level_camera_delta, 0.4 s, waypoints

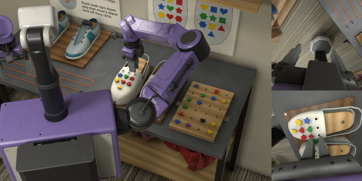R -56 1139 1303, 1 100 -1, 44 1 90, 16. L -499 1016 1160, 0 100 0, 99 0 15, 94. Base. Camera 1263, -3 70 71, 100 4 0

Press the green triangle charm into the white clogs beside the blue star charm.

R453514536501500501484 L500500500500500500500 B500500500
